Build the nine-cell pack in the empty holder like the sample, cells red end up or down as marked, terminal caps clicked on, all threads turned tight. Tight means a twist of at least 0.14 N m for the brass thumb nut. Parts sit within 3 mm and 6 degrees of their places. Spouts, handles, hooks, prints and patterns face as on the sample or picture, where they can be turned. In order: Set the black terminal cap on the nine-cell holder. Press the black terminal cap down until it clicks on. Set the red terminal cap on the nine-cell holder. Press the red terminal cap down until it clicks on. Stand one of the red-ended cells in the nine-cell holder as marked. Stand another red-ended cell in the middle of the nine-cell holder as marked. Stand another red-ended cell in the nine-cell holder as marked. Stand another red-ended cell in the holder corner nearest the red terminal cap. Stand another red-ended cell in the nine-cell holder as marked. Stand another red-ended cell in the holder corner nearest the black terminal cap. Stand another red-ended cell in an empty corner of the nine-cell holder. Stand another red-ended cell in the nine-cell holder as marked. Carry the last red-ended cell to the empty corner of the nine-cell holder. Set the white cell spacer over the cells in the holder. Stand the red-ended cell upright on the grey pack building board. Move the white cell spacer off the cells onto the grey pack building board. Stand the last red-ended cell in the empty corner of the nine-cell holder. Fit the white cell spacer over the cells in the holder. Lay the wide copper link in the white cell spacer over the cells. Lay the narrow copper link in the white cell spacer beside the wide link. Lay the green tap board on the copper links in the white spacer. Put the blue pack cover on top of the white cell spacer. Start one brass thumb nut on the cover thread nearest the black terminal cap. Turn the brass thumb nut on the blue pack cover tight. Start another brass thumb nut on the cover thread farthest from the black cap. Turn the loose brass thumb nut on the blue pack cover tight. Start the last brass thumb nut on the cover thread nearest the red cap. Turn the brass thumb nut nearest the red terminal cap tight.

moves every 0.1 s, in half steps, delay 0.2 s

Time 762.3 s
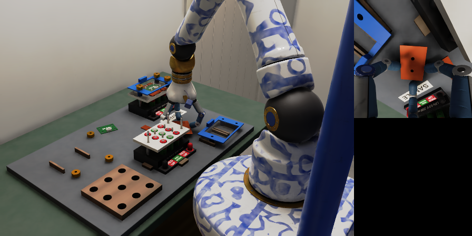C529 R505648509500600500405500531046t500464636i527518633m478513630e535524464

hold
hold
R500484500500498500500
R499466498
R496450493500496500500
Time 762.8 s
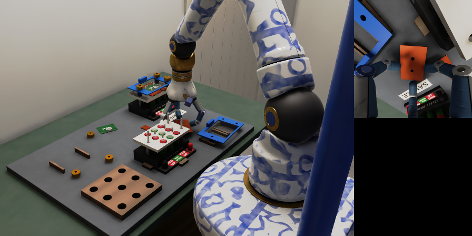C529 R505647509500600500405500531046t500464636i527518633m478513630e535523464

R495438489500492500500
R490432480500486500500
R484432468500480500500
R476440456499470498500
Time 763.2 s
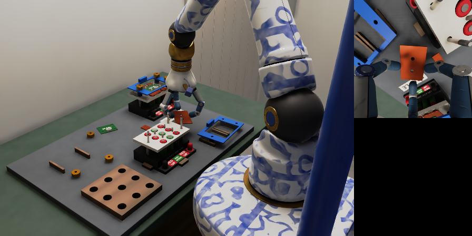C529 R505637507500600500404500527046t500464636i527518633m478513630e538518458

R472450446499462498500
R468464440500458500500
R463478433498454501500
R462490431497452499500
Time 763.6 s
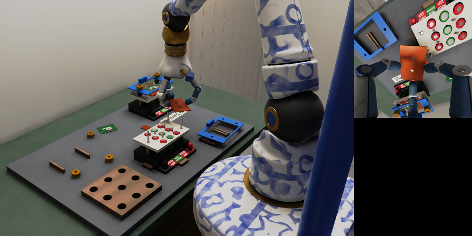C529 R500624498500600501400500506046t500464636i527518633m478513630e541512447

R463502433499454498500
R468520444500462500500
R478532459498472501500
R487530477498484501500
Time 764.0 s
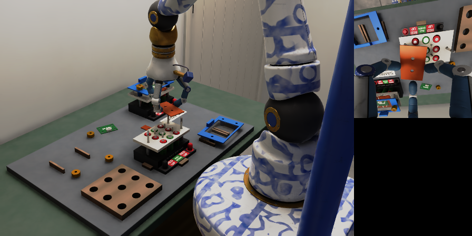C529 R491622482500600501405501468046t500464636i527518633m478513630e540509441

R496520493
R501512497500498500500
R499510498
R499506498
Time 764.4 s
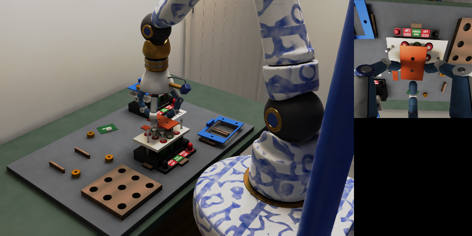C529 R488628478500600500409500458046t500464636i527518633m478513630e538511442

R500502500
hold
hold
R500502500
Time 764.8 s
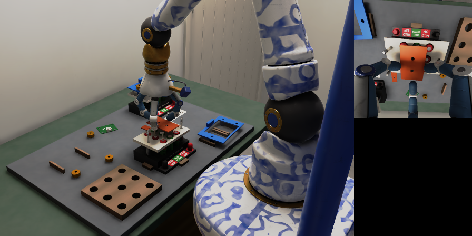C529 R488629477500600500409500458046t500464636i527518633m478513630e537511443

R501504497
R502508496500502500500
R502510499
R500510500
R500506500
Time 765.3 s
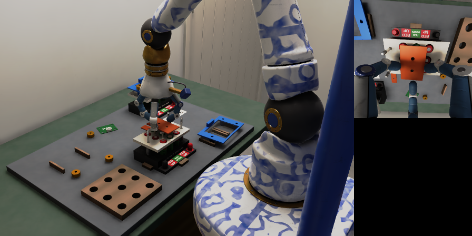C529 R488630477500600500409500458046t500464636i527518633m478513630e537511444

R500498500
hold
hold
hold
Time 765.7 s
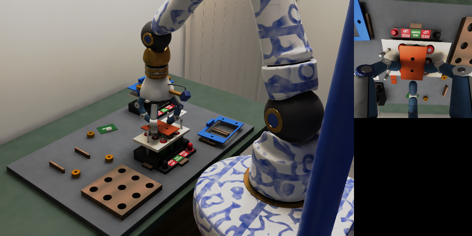C529 R488631477500600500409500458046t500465636i527518633m478513630e537512444

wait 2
Rt500505497i497495499
R500498500t500502499i499498499
R500494500t500499501i500500501
R502492499i501500501m499501500
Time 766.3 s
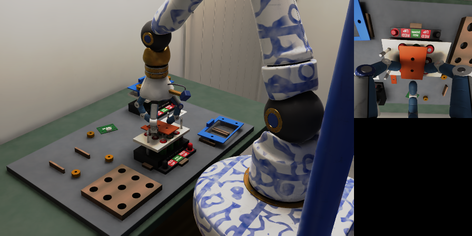C529 R488631477500600500409500458046t500465636i528518633m478513630e537512444

R502492499500494500500t500497503i502501503m498501500
R502492496500488500500t500495505i505503507m491505508
R503492493500480500500t500492509i509504511m489506513
R505494490500472500500t500489508i513506510m483510514
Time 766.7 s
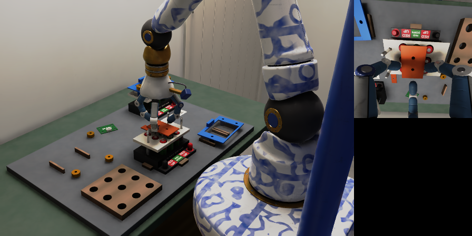C529 R489630477500600500410500456049t500463638i529519636m477513630e538511443

R505496490499468498500t500488505i513506506m483510509
R505496490499468498500
R505496490500468500500t500496500m493504502
R505498490500470500500t500498500
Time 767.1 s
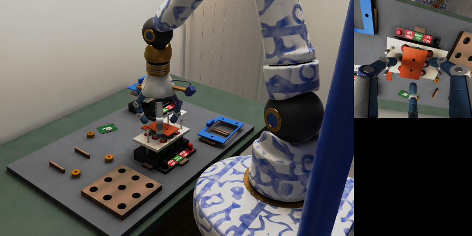C529 R490629475500600500420500440078t500452647i541524646m461523645e539510442

R503500491498476501500t500499500
R503500493498482501500
R502498496500490500500
hold
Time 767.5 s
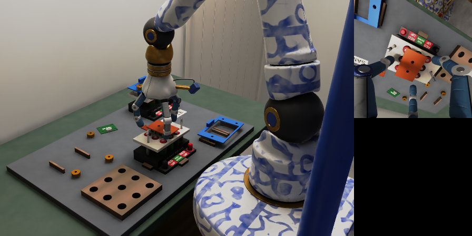C529 R490628473500600500436500423090t500447647i546527646m454527647e541509441

hold
R500500500500500500500
hold
Rt500496501i504502501m496502501
Rt500486502i512507502m488507502
Rt500480501i520511501m480511501
Rt500477499i521512499m479512499
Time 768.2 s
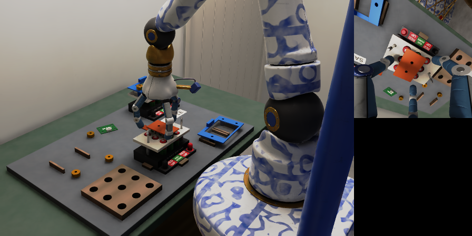C529 R491628472500600500438500421091t500446647i546527647m454527647e541509441

Rt500485499
Rt500489498
Ri503502499
Rt500498499
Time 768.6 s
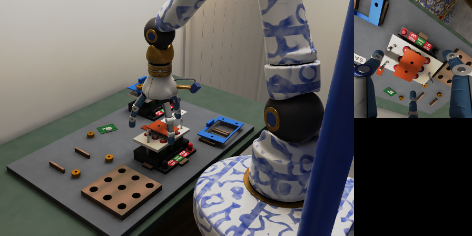C529 R491628472500600500438500421141t500422648i568539647m432539648e541509441

Rt500506500i498499500m502499500
R500502500t500512500i492496500m507496500
Rt500512500i490494500m509495500
R500504500t500510500i490494500m509495500
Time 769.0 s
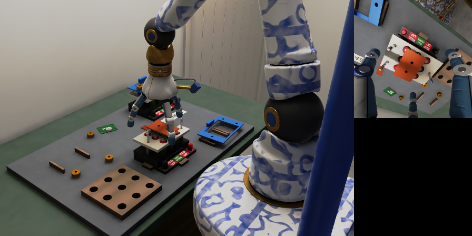C529 R491628472500600500438500421142t500419647i570541647m430540647e541509441

Rt500507500i491494500m508495499
R499502498t500506500i490494500m509495499
R499504498500498500500t500505500i490494500m509495500
Rt500505500i490495500m510494500
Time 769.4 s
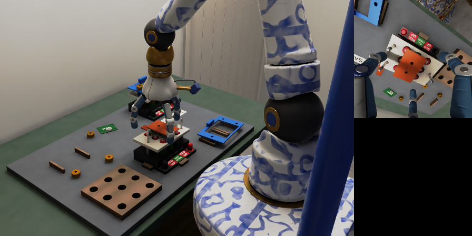C529 R491629472500600500438500421119t500433647i558534647m441534647e540510441

R499502498t500506500i490494500m510494500
R499502498t500507500i490494500m510494500
R499504498t500508500i490494500m510494500
R500504500t500508500i490494500m510494500
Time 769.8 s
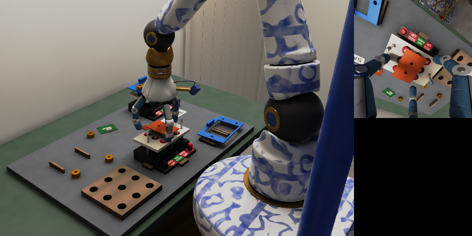C529 R490629472500600500439500421097t500439647i547527647m452528647e540510441

R500502500t500508500i490495500m510494500
Rt500508500i495497500m505498500
R500500500t500510500i496498500m505497500
Rt500512500
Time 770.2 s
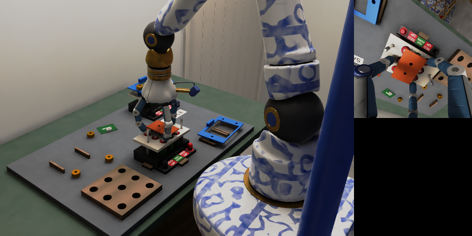C529 R490630472500600500439500421073t500449647i535520647m463521647e540510442

Rt500502499i496497499m504498499
Rt500503499i491495498m508495498
Rt500504498i489493497m510493497
Rt500506499i492494498m507495498
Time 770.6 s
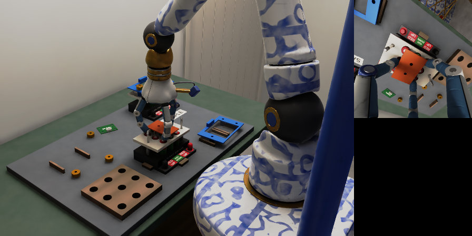C529 R490630472500600500439500421063t500457647i532520647m467520647e540510442

Rt500509498i494493498m505496499
Rm503496500
Rt500509499
Rt500508499i496492498m502495499
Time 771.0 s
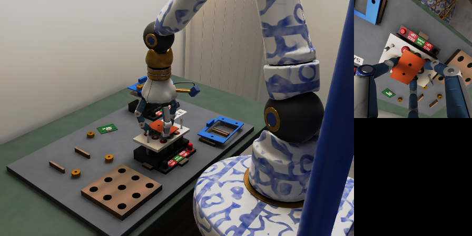C529 R490630472500600500439500421056t500456646i527518646m473517645e540510442

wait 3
Ri496492498m501495499
hold
hold
R495494492
R490490485
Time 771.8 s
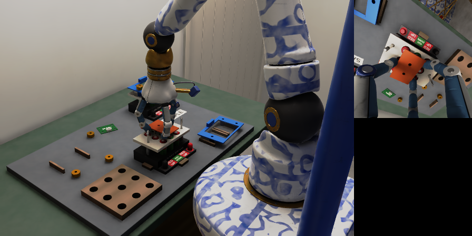C529 R490630472500600500439500421056t500456647i528517646m473516646e540510442

R490492485
R492498488500502500500
R493500490
R495500492
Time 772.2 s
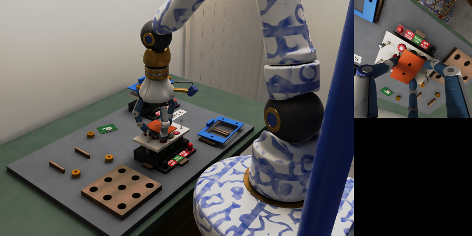C529 R489629469500600500439500421056t500455647i528517646m473516646e539510441

R497500495
R498500497i497492498m500495499
hold
hold
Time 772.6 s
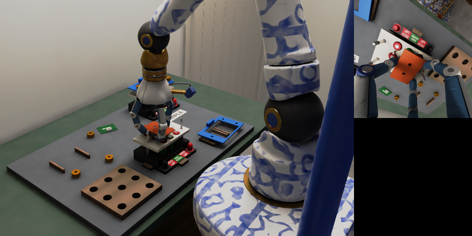C529 R487629468500600500438500421056t500455647i528517646m473516646e539510440

hold
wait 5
R502498499
R503500498501498502500
R505502497504496502500
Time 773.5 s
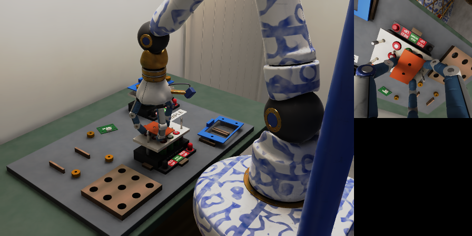C529 R487629467500600500438500421057t500455647i528516646m472515646e539510440

R503502498
R500502500
hold
R500502500
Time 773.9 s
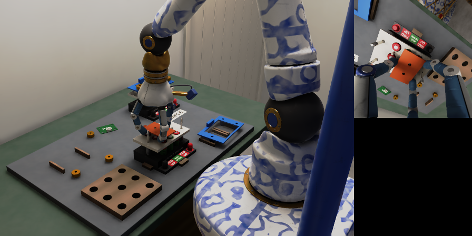C529 R488630467499600502440501420057t500455647i528516646m472515646e539509439

R500502500
R500504500
R500508500
R500508500
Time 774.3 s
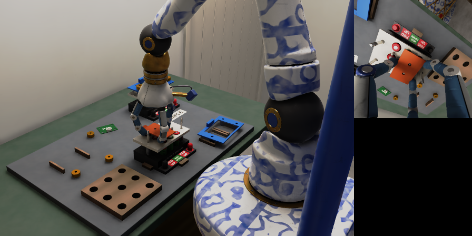C529 R488631467499600502440501420057t500455647i528516646m472515646e539509440

R500504500
R500498500
hold
R500500500
hold
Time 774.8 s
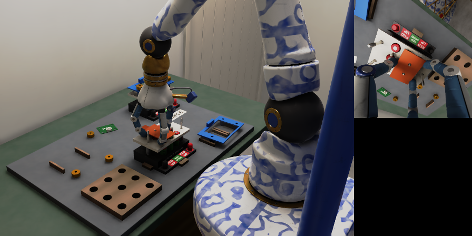C529 R488632467499600502440501420057t500455647i528516646m472515646e538510440

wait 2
Rt500507499i497495499m501496500
Rt500503500i499498500m500499500
Rt500499500i501500500m499500500
Rt500499500i501500500m499501500
Rt500498500i502500500m498501500
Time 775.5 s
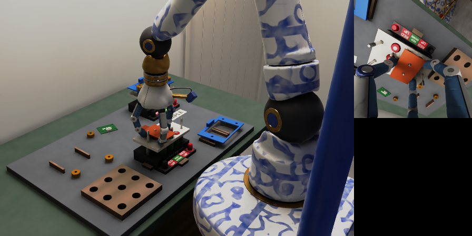C529 R488632467499600502440501420057t500455647i528517646m472516646e538510440

Rt500498500i502501500m497501500
Rt500495500i506503500m494503500
Rt500494500i510506500m490506500
Ri509505500
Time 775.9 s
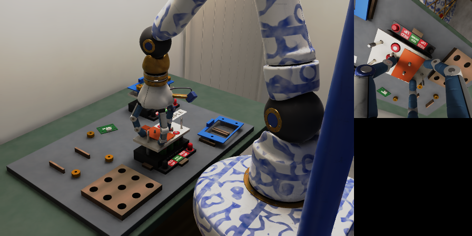C529 R488632467499600502440501420062t500452647i530518646m470517646e538510440

Rt500500499
Rt500503500
R500498500t500505500
R500496500t500505500
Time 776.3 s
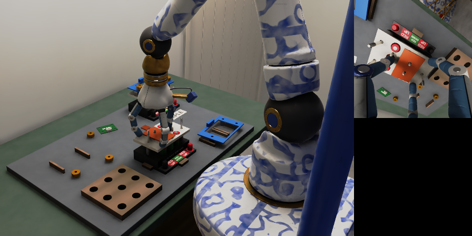C529 R488632467499600502440501420078t500448646i539523646m461522646e538510440

R500490500
R500484500t500502500
R500484500
R500486500
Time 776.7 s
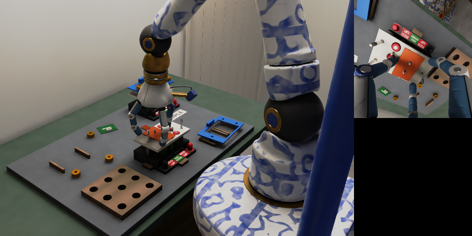C529 R488630467499600502440501420075t500454646i539523646m460522646e539509439

R500490500
R500494500
R500496500
hold
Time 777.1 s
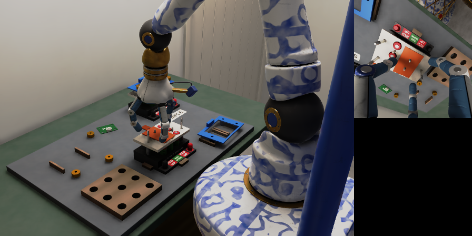C529 R488628467499600502440501420075t500454646i539523646m460522646e540508438

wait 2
Rt500499501i502501501m498501501
Rt500491502i509505502m492505502
Rt500480503i519511503m481512503
Rt500469500i526515500m474516500
Rt500472498i524514498m476514498
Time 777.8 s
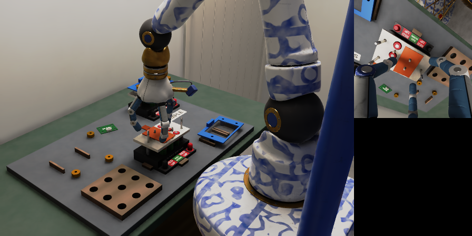C529 R488627467499600502440501420080t500452647i542524647m458524647e540508437

Rt500483497
Ri507504498
hold
hold
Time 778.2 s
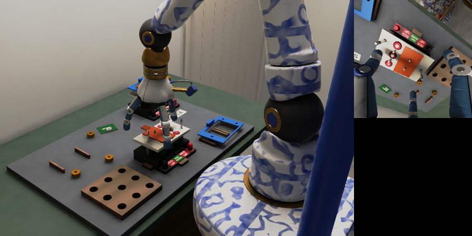C529 R488627467499600502440501420142t500419647i570541647m430540647e540508437

R499480503t500510500i496497500m504497500
R500460507500508500500t500513500i491495500m509495500
R499458527496538498500t500512500i490494500m510494500
R496468553494568494500t500508500i491495500m509495500
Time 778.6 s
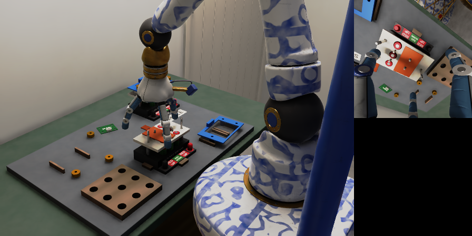C529 R488626467499600502440501420142t500420647i570541647m430540647e541508437

R495484570495586492500t500506500i491495500m509495500
R496496574496594491500i490495500m509495500
R497500576500596488500t500504500i491495500m509495500
R495500577501596487500t500505500i491494500m509495500
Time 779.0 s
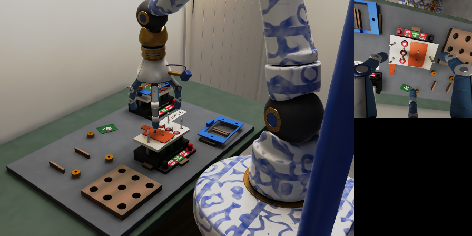C529 R487619479503600497407502462115t500435647i557533647m443533647e538510442

R495500577501596487500t500507500i491494500m510494500
R497508572504592488500t500508500i490494500m510494500
R497536557505572490500t500508500i490494499m510494499
R498560537505548492500t500508499i490494494m510494494
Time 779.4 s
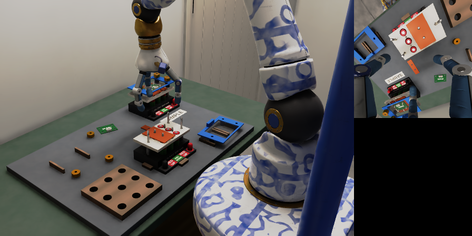C529 R487619496509599492407511534093t500441647i546526647m454526647e530517452

R499556517502524496500t500508499i489494490m510494490
R501536504t500508500i489494487m511494487
R500520500t500510495i490494490m510494490
R500512500500500500500t500512491i490495495m510494495
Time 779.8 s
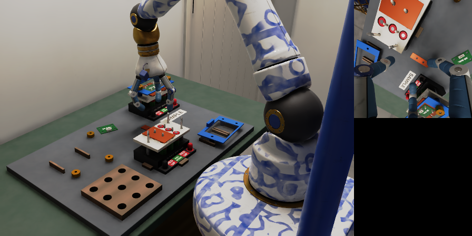C529 R486629502512599490422515561070t500450646i534520642m466520642e525523457

R500508500t500512488i492495498m508495498
Rt500512491i495497500m505497500
Rt500509494i497498500
Rt500507497
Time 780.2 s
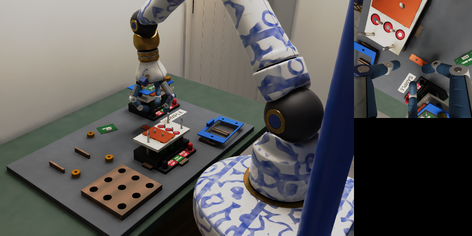C529 R486632503512599490422515561043t500464638i523513633m477513633e524524459

Rt500506499m501500500
Rt500502501
Rt500495502i497498498m504498498
R500498500501494502500t500501500i501501500m499500500
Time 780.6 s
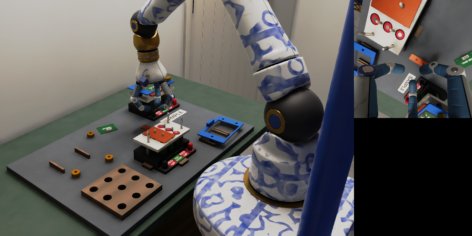C529 R486632503512599491422515561032t500475632i520511633m480512633e524524459

R497492502503480505500i501501500
R493496504506458506500
R491514508512434507500
R486530512514418507500
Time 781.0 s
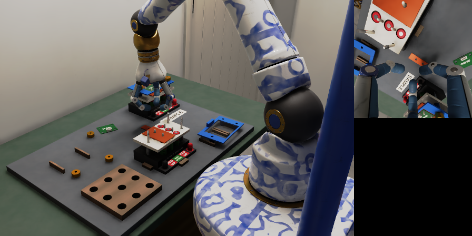C529 R486631503510599494416512552031t500475633i520512632m480511632e526523458

R485542510515414505500
R488544508513428501500
R493536504508456502500
R498526501506478501500
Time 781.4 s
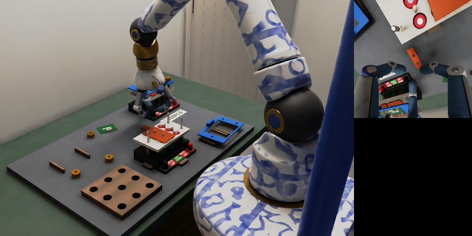C529 R483638506506599509400507496032t500476633i520512632m479512633e525524459

R498516501503490501500
R498510501502496499500
hold
R500502500
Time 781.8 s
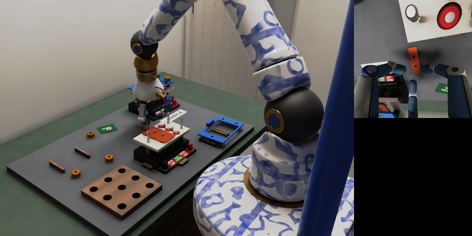C529 R482644506504599513402507480032t500476633i520512632m479512633e524526460

R502500499500500500500
hold
hold
R500512500
R503526501500498500500
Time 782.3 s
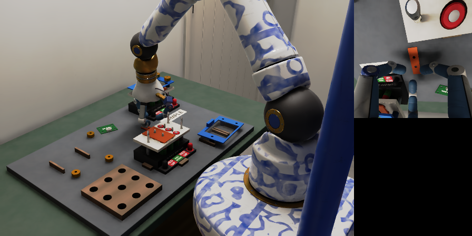C529 R482644506504599513402507480032t500476633i520512632m479512633e524526460

R503528501
R500524500
R499514498
hold
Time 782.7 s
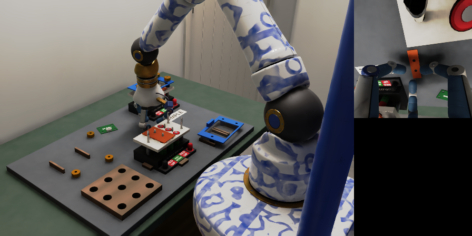C529 R482648507504599513402507479032t500476633i520512632m479512633e523528462

hold
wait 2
R500502500
R500506500
R500510500
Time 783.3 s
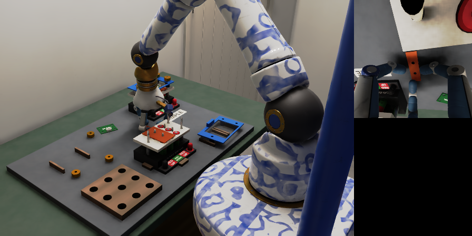C529 R482650506504599513402507479032t500476633i520512632m479512633e522529462

R500500500
hold
hold
hold
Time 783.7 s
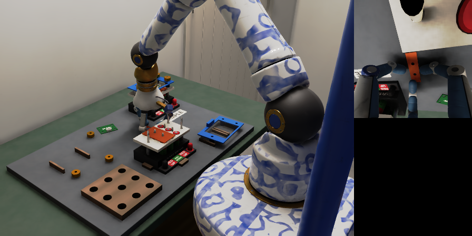C529 R482651506505599512403507479032t500476633i520512632m479512633e522529463

hold
hold
R503500505
R507500510
R507500510
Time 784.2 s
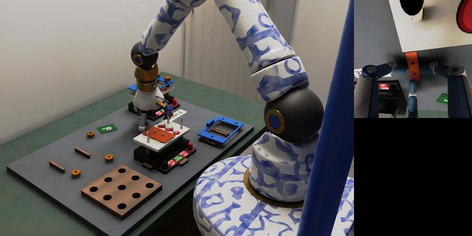C529 R483650507505599513402507479032t500476633i520512632m479512633e522529463

R505500508
hold
R501498502
R499494498
